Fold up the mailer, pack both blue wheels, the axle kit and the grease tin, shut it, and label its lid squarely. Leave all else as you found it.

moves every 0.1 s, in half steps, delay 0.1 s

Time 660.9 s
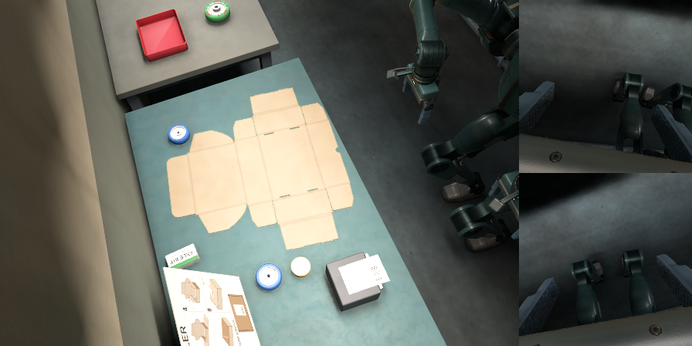C560 R586779457501600500478501598110e596733531 L627780368500600500478500597110e698730341

hold
R500498500 L500496500
R500490500e500490500 L500490500e500490500
R500478500e500478500 L500480500e500478500
R500468500e500466500 L500470500e500468500
R500460500e500460500 L500460500e500460500
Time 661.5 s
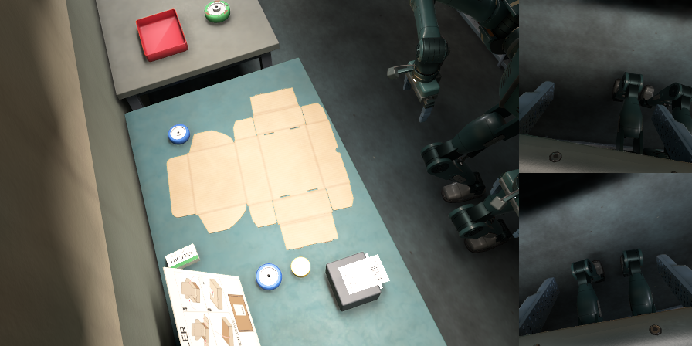C560 R586775457501600500478501598110e596731531 L627776368500600500478500597110e698728341

R500452500e500456500 L500452500e499456502
R500448500e501454498 L500446500e501452503
R500454500e500458500 L500454500e499456502
R500458500e500458500 L500458500e500458500
R500460500e500460500 L500460500e500460500
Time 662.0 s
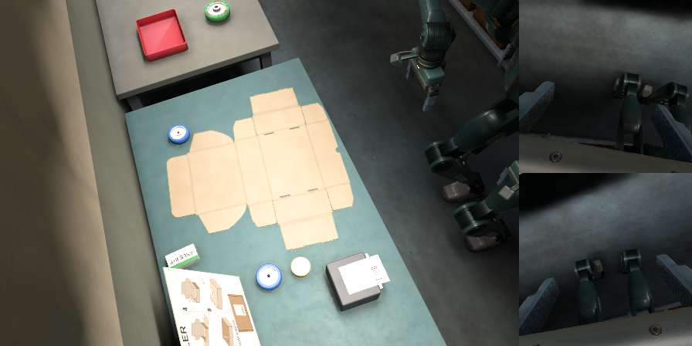C560 R586762457501600500478501598110e596719530 L627764368499600500478500597110e698716341

R500458500e500458500 L500458500e500460500
R500460500e500460500 L500460500e500460500
R500460500e500460500 L500460500e500460500
R500462500e500460500 L500462500e500460500
R500458500e500458500 L500460500e500460500
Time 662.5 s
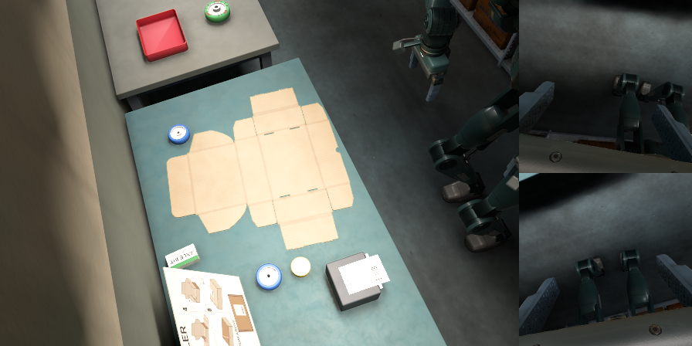C560 R586750457501600500478501598110e596706530 L627751368500600500478500597110e698703341

R500460500e500460500 L500460500e500460500
R500464500e500462500 L500462500e500462500
R500462500e500462500 L500462500e500462500
R500462500e500462500 L500464500e500462500
R500462500e500462500 L500464500e500462500
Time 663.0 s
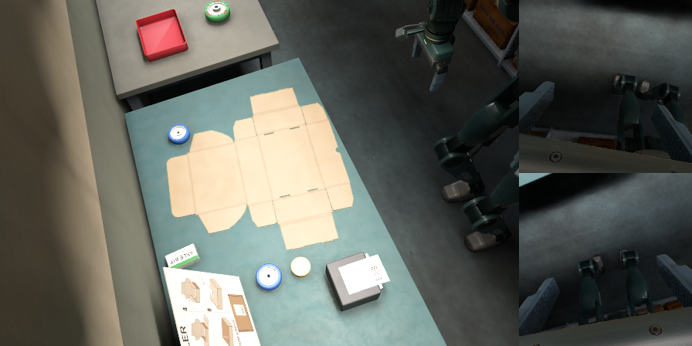C560 R586740457501600500478501598110e596697530 L627742368500600500478500597110e698694341

R500464500e500464500 L500464500e500462500
R500462500e500462500 L500462500e500462500
R500464500e500462500 L500462500e500462500
R500462500e500462500 L500460500e500462500
R500462500e500462500 L500462500e500462500
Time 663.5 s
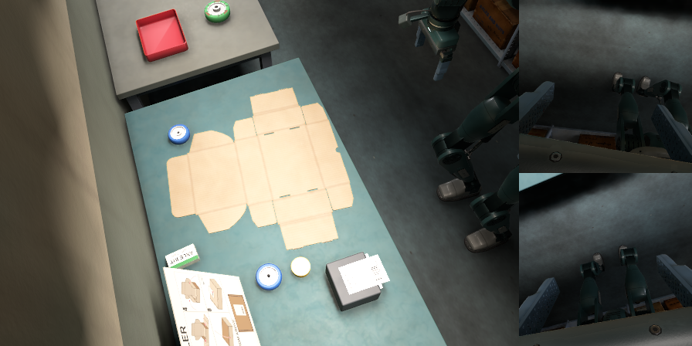C560 R586729457501600500478501598110e596685530 L627730368500600500478500597110e698681341

R500466500e497464501 L500468500e499464497
R500476500e497468501 L500478500e500468496
R500488500e499482504 L500488500
hold
hold
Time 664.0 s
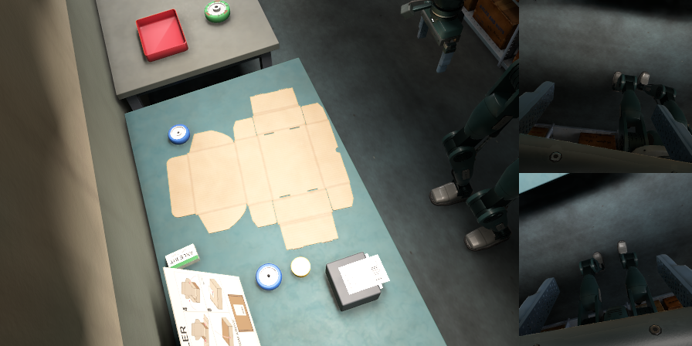C560 R586724457501600500478501598110e596678531 L627725368500600500478500597110e698675341

hold
hold
hold
B503500500
B510500501
B521500503
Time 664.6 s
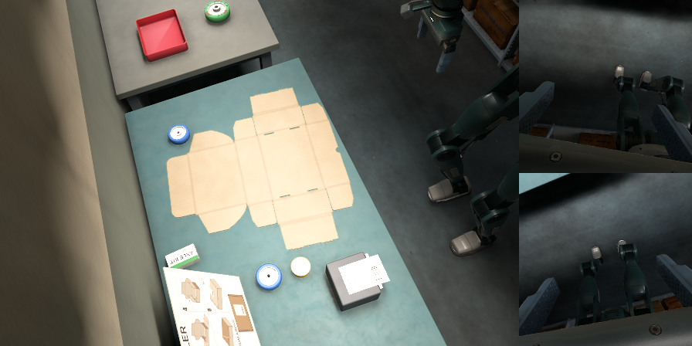C560 R586724457500600499478501598110e596678531 L627725368499600500478500597110e697675341

B532499504
B542499505
B550499506
B557500507
B563500507
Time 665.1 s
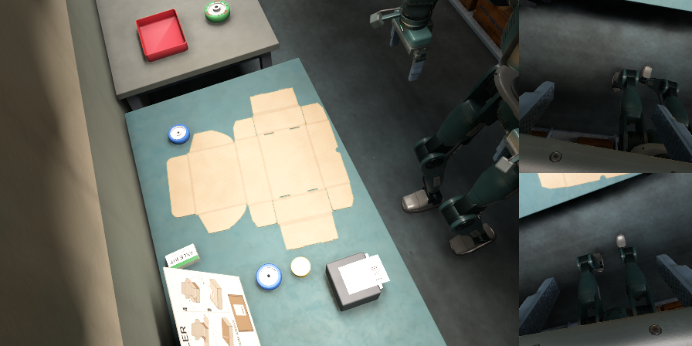C560 R566724450500600499476501597110e577678525 L608725362499600500476500597110e682675337

B565499507
B566499508
B566499508
B563499508
B559499507
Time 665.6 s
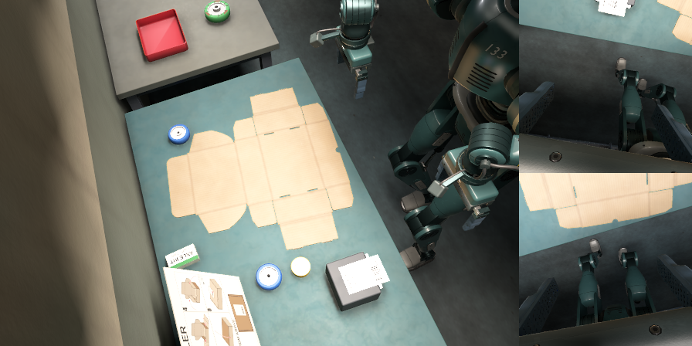C560 R531724439501600500474501596110e540678514 L576725352500600500473500596110e651675329

B552500506
B545500505
B535500505
B525499503
B514500502
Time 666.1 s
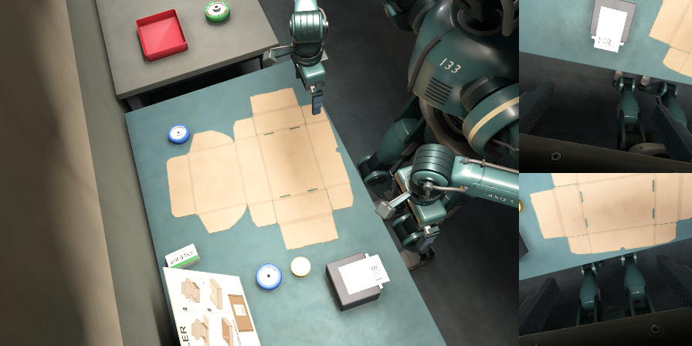C560 R507724430501600500472501596110e513678505 L554725344500600500471500596110e627675323

hold
hold
hold
hold
hold
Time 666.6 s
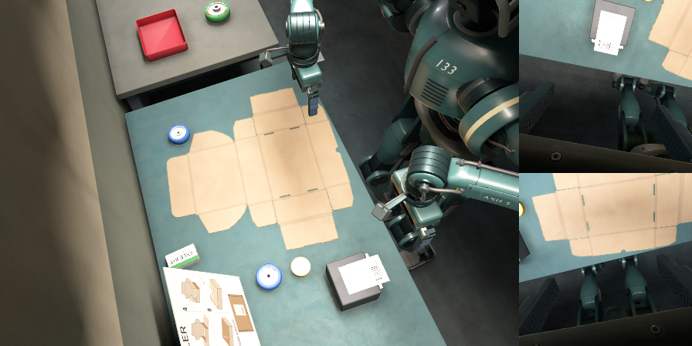C560 R505724429501600500471501596110e510678504 L553725344500600500471500596110e625675322

hold
hold
R499518502501520477460 L498512506507506505460
R499536504503540454460 L494526510513512510460
R502544505504550441460 L495534513516516513460
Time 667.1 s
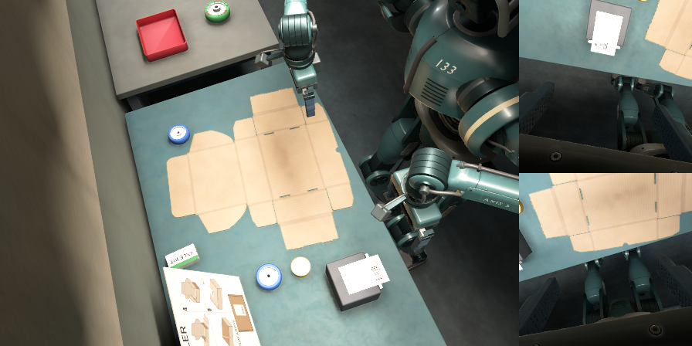C560 R505726430512599499481503598103e509680504 L552727345497600504474496596105e625677321

R509542506505554439460 L498536516516516513460
R513542505508556436460 L501536520516516515464
R513542501509556433460e485564516 L500536522518516516500
R512542496511556429460e488570519 L499538523518516516500
R510538495512558427460e492568525 L499538525516514515500
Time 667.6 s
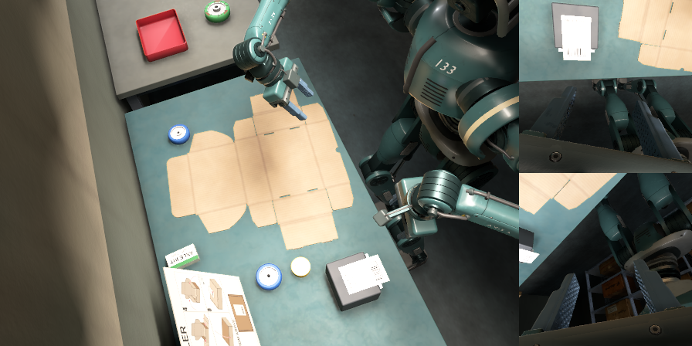C560 R507738430564576485532492594058e503697506 L552737349485597521490478597060e629695315

R509532493513558428460e496572531 L497536529514514514500
R506528490515556430460e501568535 L496534531514514514500
R505526483516554431464 L496536533511514511500
R502522479518554432500 L495538535510514508500
R498516478519554430500 L492536538510516508500
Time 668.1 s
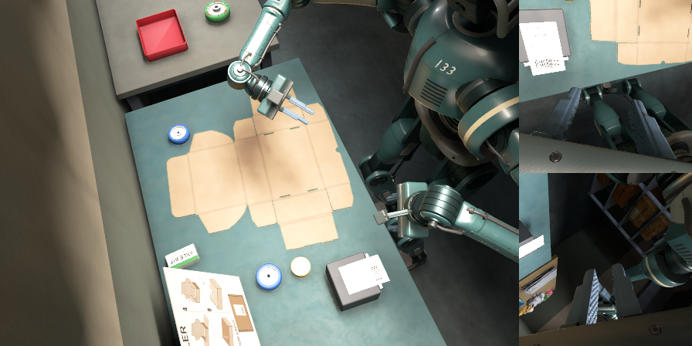C560 R509746427583528451556448565013e503715515 L551747357478591535506466594055e630720313

R496514477520552433500 L491534539508516507500
R495510481515540450500e513522533 L492524531505512504500
R495506485511526468500e510510523 L497516518502508501500e497478497
R494502487508520473500e508510518 L497514512502506501500e476574508
R495504490508520473500 L493512517502506501500e458624514
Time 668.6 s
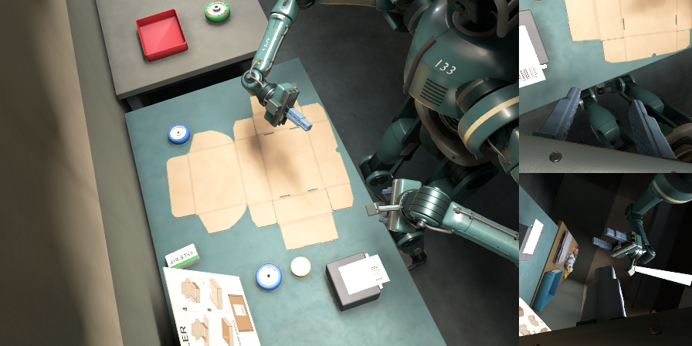C560 R507749422565500424541416536000e507725524 L549754365479588542518462591055e629718313

R494504489510520474500 L491514518500506500500e461582512
R489506485515528461500 L492520527498512499500e465540508
R484508476520542443500 L489528539498518499500e454538508
R475514475525550432500 L484534545496522499500
R472518478529550427500 L481536548494522498500
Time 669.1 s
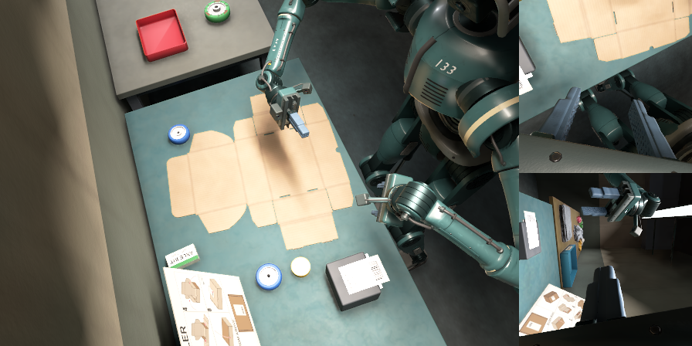C560 R504751417538490408511402515000e510728530 L547760373484588544529462588055e618739316

R470524484531548428500 L483538549491522496500e430538520
R468528489530548430500 L483538547488524497500e431532522
R467536498530548430500 L484540545488526497500
R466546504531548426500 L483542547486528497500
R468554509531546428500 L485542548484528498500e428518530
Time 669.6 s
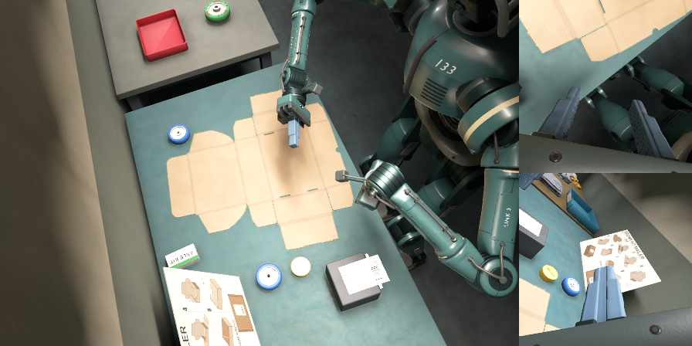C560 R495759414492507401447415498000e516734539 L542771386496593537548469582055e599750322

R467560517531546428500 L485546550481528499500e428502523
R467562524528548429500 L485546548481528499500e431500527
R467564528528550429500 L487548549482530502500e434498530
R468566532526550429500 L489550549481532503500e439502534
R468566532522550427500 L491550550481532503500e444510544
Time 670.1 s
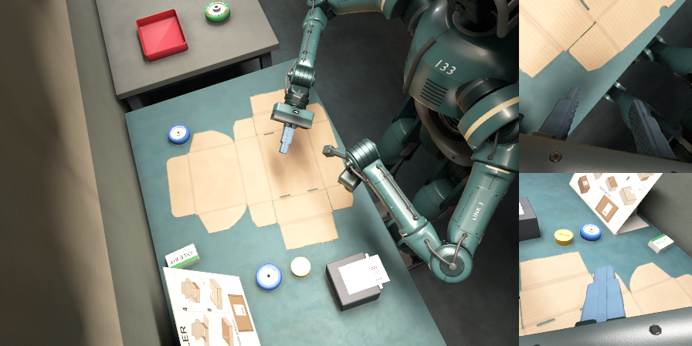C560 R486777421469550419406474520000e525753537 L538785401505598518571484568055e576753333

R474564528519550426500 L492548553485532505500
R479562526515550424500 L492548553486532507500
R485558522510550425500 L495548552486532509500
R490556520507550423500 L496544554487534510500
R497552514504548424500 L498542555492534510500
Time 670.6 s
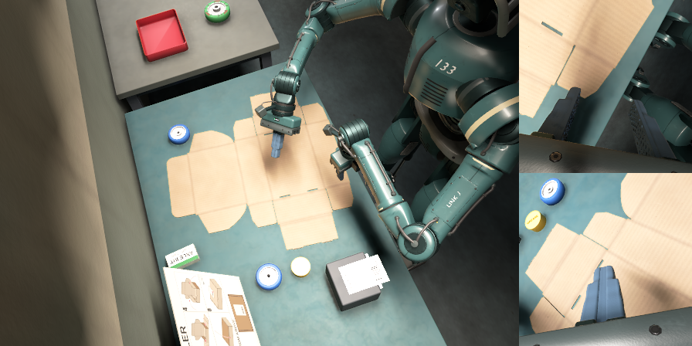C560 R482792427481576437423528557000e523756530 L536797414502600504588496547055e567757344

R502548507502544425500 L498538553494532510500
R506544502497540430500 L502534550494530510500
R508540501494536433500 L502528550496528509500
R506526500495526453500e500508485 L501518535498518506500
L501508513
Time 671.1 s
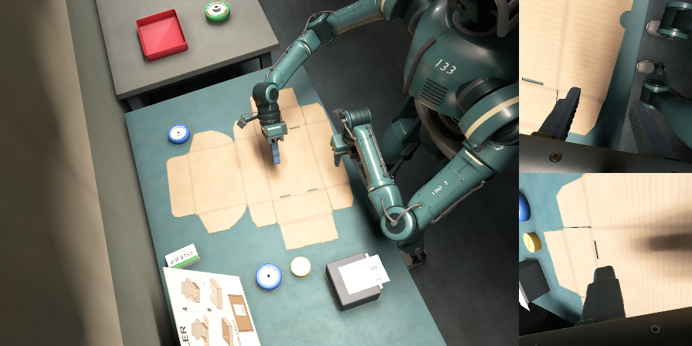C560 R482804428511577437482564575000e523760522 L536806428494600498598506520055e560760356

L501502503502502501500
hold
R500500500 L500498500500500500500
R496492499 L497492497
R490478494 L493484495
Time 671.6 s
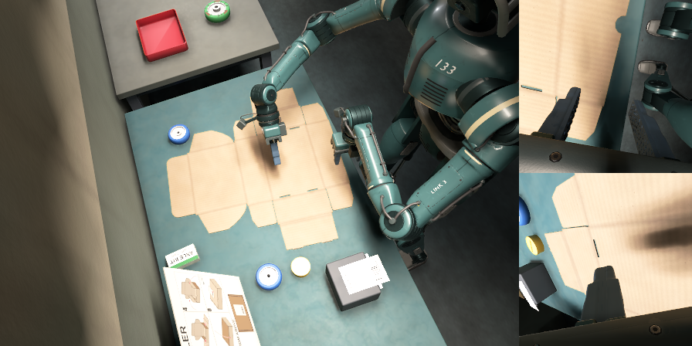C560 R483804428512576437485564575000e523760522 L536807429493600499598507519055e559760358

R488488493 L491494494
R491514494 L491516496
R496538499 L493536497
R498550499 L496544499
R500544500 L500538500
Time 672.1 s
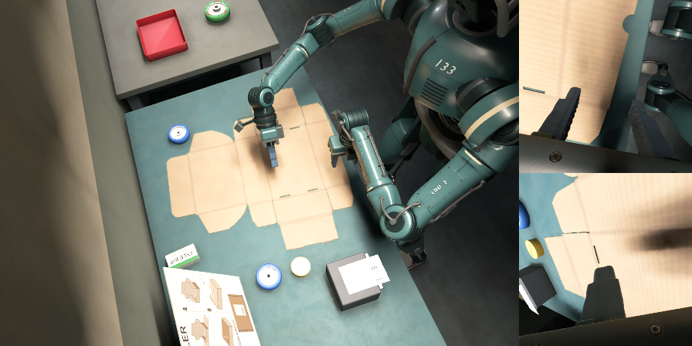C560 R480809427512577437485564575000e523762519 L534811428493600499598507519055e560761357

R500532500 L500528500
R500518500 L500514500
hold
L500500500
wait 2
R500504500 L496504500501500498500
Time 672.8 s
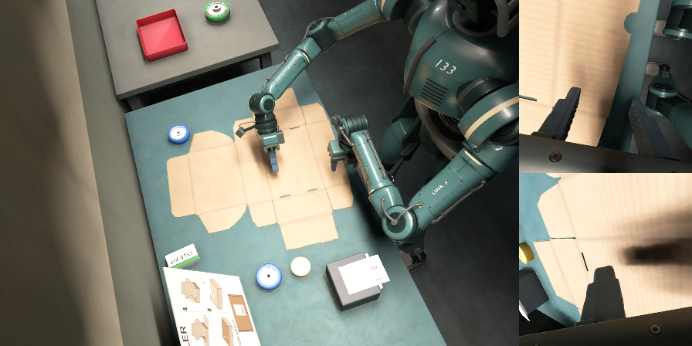C560 R480813427512577437485564575000e523763518 L534815428493600499598507519055e561762357

R500510500 L490510498501500496500
R500522500 L490518498501500496500
R500530500 L496526499
R501530498 L500528500
R502528501 L500524500
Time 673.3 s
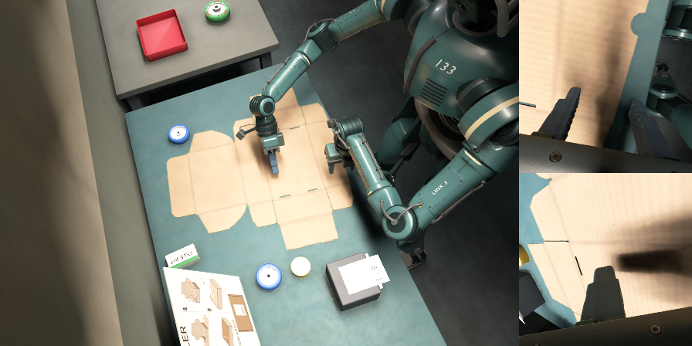C560 R480817427512577437485564575000e524764516 L533819428496600499598504519055e562763358

R501520503501500498500 L500514500
hold
R500508500 L500502500
hold
hold
L498502499
